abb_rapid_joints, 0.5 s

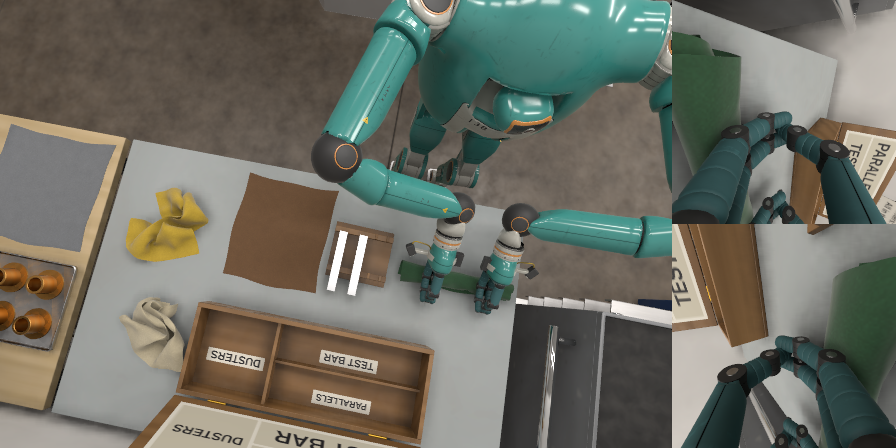R joints 92 42 -99 112 19 -78 -66, 555 -70 889, 82 0 -57, -57 2 -82, 0, tips 0 0 143, 12 -1 145, -12 -1 145. L joints 90 41 -96 112 -162 80 110, 554 63 891, 83 0 -56, 56 -1 83, 0, tips 0 -1 143, 12 0 145, -12 1 144. Torso joints 469. Base. Camera 576 -295 1804, -16 -3 -99, -20 98 0
T_ROB_R: MoveAbsJ [92.3,41.9,-99.1,112.4,19.4,-78.0,-66.2], vmax, fine, tool0;
T_ROB_R: g_MoveTo 0.0;
T_ROB_R: Set_thumb [0.0,-0.2,142.7];
T_ROB_R: Set_index [11.5,-1.2,144.6];
T_ROB_R: Set_middle [-11.5,-0.9,144.6];
T_ROB_L: MoveAbsJ [90.0,41.1,-96.2,112.3,-162.0,79.9,110.4], vmax, fine, tool0;
T_ROB_L: g_MoveTo 0.0;
T_ROB_L: Set_thumb [0.0,-0.7,142.7];
T_ROB_L: Set_index [11.5,0.4,144.6];
T_ROB_L: Set_middle [-11.5,1.1,144.0];
Set_torso [468.9];
Set_base [0.0,0.0,0.0];

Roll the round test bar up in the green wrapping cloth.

T_ROB_R: MoveAbsJ [91.6,41.0,-99.3,108.4,18.2,-75.6,-66.8], vmax, fine, tool0;
T_ROB_R: Set_thumb [0.0,19.0,130.1];
T_ROB_R: Set_index [11.5,-15.9,135.6];
T_ROB_R: Set_middle [-11.5,-15.4,135.4];
T_ROB_L: MoveAbsJ [89.3,40.3,-96.3,108.4,-163.3,77.5,109.6], vmax, fine, tool0;
T_ROB_L: Set_thumb [0.0,-19.9,129.7];
T_ROB_L: Set_index [11.5,15.1,135.6];
T_ROB_L: Set_middle [-11.5,13.6,136.6];
Set_base [-0.1,0.0,0.0];
